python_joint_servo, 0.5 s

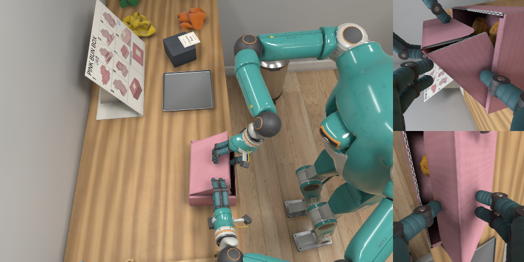R joints 106 32 -72 102 64 -97 100, 505 19 130, 48 -9 -87, 86 -15 49, 42, tips 0 -30 145, 12 29 146, -12 29 147. L joints 57 48 -25 75 127 -73 -84, 552 117 119, -1 -96 -27, 15 27 -95, 59, tips 0 36 145, 12 -39 146, -12 -40 147. Torso joints 449. Base. Camera 622 530 1115, -4 -54 -84, -99 15 -5
right.servo_j([1.842, 0.552, -1.255, 1.782, 1.122, -1.700, 1.754])
right.gripper.move(0.042)
right.move_thumb(0.000, -0.030, 0.145)
right.move_index(0.012, 0.029, 0.146)
right.move_middle(-0.012, 0.029, 0.147)
left.servo_j([1.000, 0.839, -0.438, 1.307, 2.216, -1.276, -1.458])
left.gripper.move(0.059)
left.move_thumb(0.000, 0.036, 0.145)
left.move_index(0.012, -0.039, 0.146)
left.move_middle(-0.012, -0.040, 0.147)
torso.move(0.449)
base.move(0.000, 0.000, 0.000)

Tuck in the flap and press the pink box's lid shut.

right.servo_j([1.832, 0.551, -1.255, 1.753, 1.122, -1.682, 1.726])
right.move_index(0.012, 0.028, 0.147)
right.move_middle(-0.012, 0.029, 0.146)
left.servo_j([0.998, 0.833, -0.446, 1.286, 2.203, -1.281, -1.471])
left.gripper.move(0.097)
left.move_thumb(0.000, 0.074, 0.140)
left.move_index(0.012, -0.040, 0.146)
left.move_middle(-0.012, -0.041, 0.147)
torso.move(0.448)
